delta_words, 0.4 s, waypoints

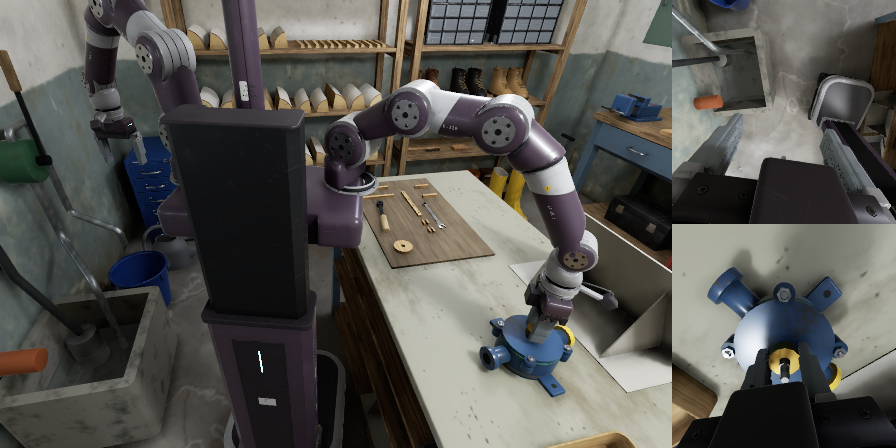R 453 626 517, 0 100 0, 30 1 96, 35. L -626 453 995, 0 100 0, 100 0 -8, 94. Base. Camera 716, 1 56 83, 100 -2 0

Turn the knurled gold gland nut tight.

R right 1 cw 1 open 15 L right 0 tipaway 0 B500500500
